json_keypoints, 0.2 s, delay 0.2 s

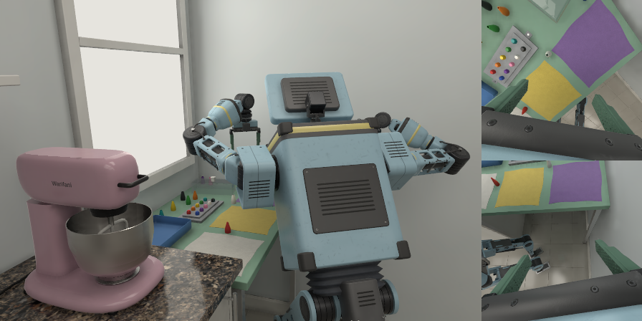R 361 -263 232, 20 58 -79, 95 -31 1, 110. L 506 188 283, 0 0 -100, 0 -100 0, 110. Base. Camera -1064 485 609, 96 -17 -24, -18 -98 -3
{"right": {"points": [337.3, -332.5, 326.8, 299.1, -242.4, 231.6, 422.6, -283.2, 232.4]}, "left": {"points": [505.6, 188.2, 402.8, 505.6, 123.2, 282.9, 505.6, 253.2, 282.8]}, "base": [0.0, 0.0, 0.000]}

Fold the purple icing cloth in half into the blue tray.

{"right": {"points": [335.2, -292.6, 315.7, 290.3, -211.9, 215.2, 418.4, -219.0, 236.4]}, "left": {"points": [505.5, 188.4, 403.2, 505.5, 123.3, 283.3, 505.6, 253.3, 283.1]}, "base": [0.1, 0.0, 0.000]}
